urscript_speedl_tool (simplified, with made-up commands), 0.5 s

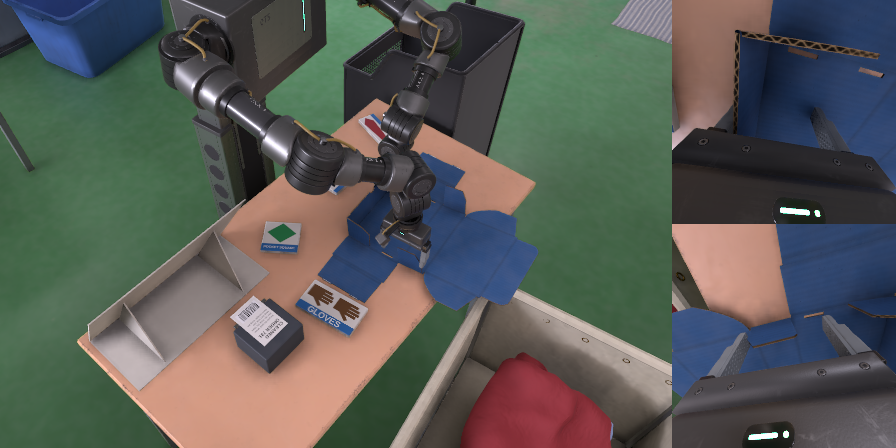R 164 1192 848, 1 100 -1, -82 1 58, 101. L 150 1238 1068, 2 100 -1, 82 -2 -56, 80. Base. Camera 1252, -1 78 62, 100 1 0

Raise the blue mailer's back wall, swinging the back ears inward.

right: speedl(in_tool([0.000, 0.063, -0.045, 0.00, 0.00, 0.00]), a=5)
right: rq_move(22)
left: speedl(in_tool([0.000, 0.000, 0.000, 0.00, 0.00, 0.00]), a=5)
left: rq_move(69)
set_base([0.000, 0.000, 0.000])
